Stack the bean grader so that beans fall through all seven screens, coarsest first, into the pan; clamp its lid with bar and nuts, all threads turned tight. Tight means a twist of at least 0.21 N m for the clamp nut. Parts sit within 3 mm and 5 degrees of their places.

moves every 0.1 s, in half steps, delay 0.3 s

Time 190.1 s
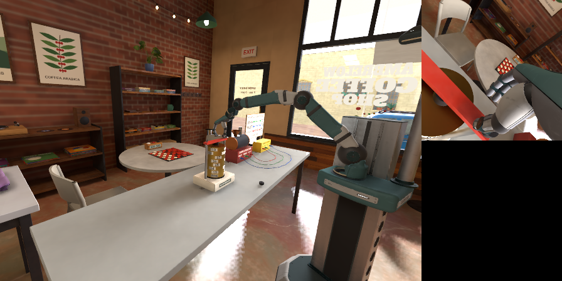C513 R514558557500600500415500553042t519515625i521573625m504572625e615500499

R549502480t494496501
R522500450502496501500t496495501
R490500443500492500500t499495501
R461500452500490500500t504495501
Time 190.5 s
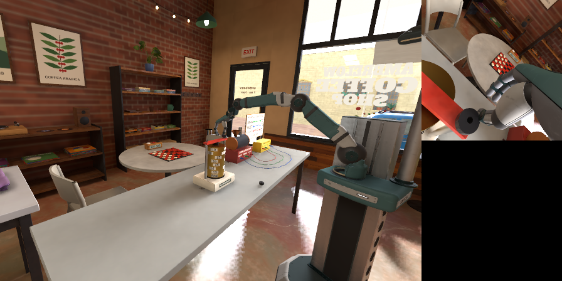C513 R522558565500600500418500557030t516527623i521573625m504572625e620496500

R445502479t509500501
R443502518t511507500
R469502549500504500500t506511499
R507500562500508500500t501511499
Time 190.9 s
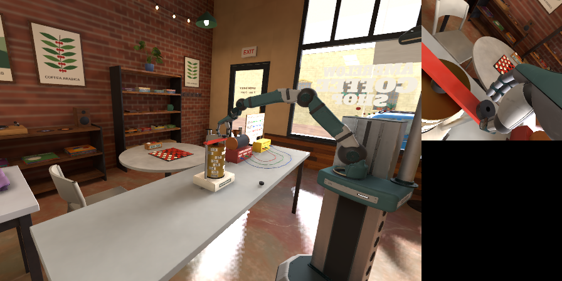C513 R521558556500600500415500553043t507514624i521573625m504572625e621493496

R540500549500510500500t496507499
R558502520500508500500t494501500
R550502483500502500500t493495501
R524500451500494500500t496493501
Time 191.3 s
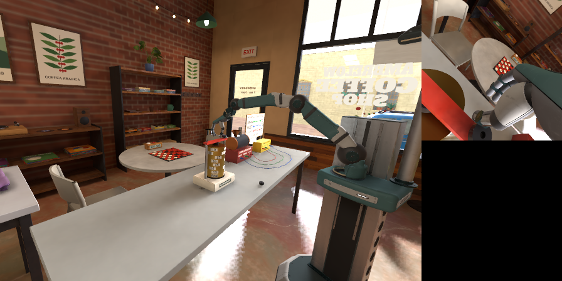C513 R514558562500600500416500555032t523525624i521573625m504572625e615501501

R507500448t498493501
R505500464500496500500t504493501
R506498482t507497501
R505500496t505499500
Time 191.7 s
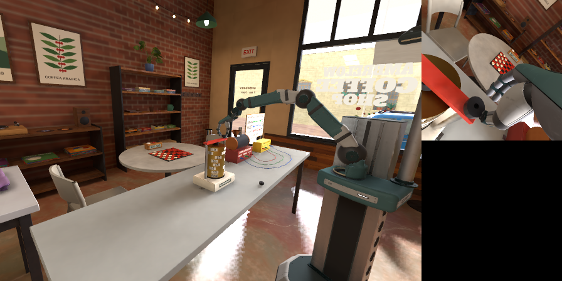C513 R524558560500600500417500556033t508524623i521573625m504572625e622492497

Rt502501500
hold
R502498501
Rt499501500
